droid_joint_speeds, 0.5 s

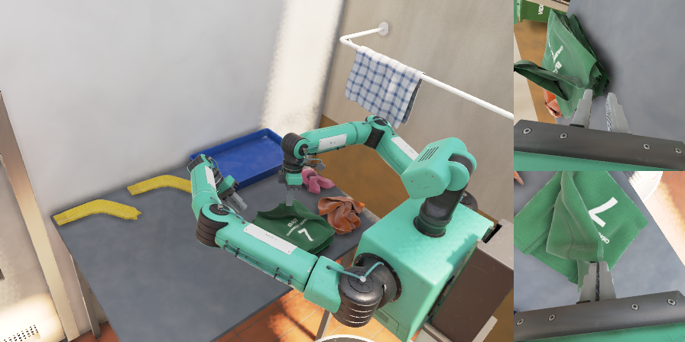R joints 96 19 -85 100 -72 90 29, 491 28 175, -17 12 -98, -79 58 21, 2. L joints 92 20 -107 54 -35 102 -28, 636 116 88, -66 -38 -65, 56 32 -76, 20. Torso joints 536. Base. Camera -153 866 1100, 55 -57 -61, -67 -74 9

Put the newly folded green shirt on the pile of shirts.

[-0.15, 0.01, -0.02, -0.06, 0.00, -0.08, -0.13, 1.00, 0.00, 0.00, 0.00, 0.00, 0.00, 0.00, 0.00, 0.81, 0.000, 0.000, 0.000, 0.000]
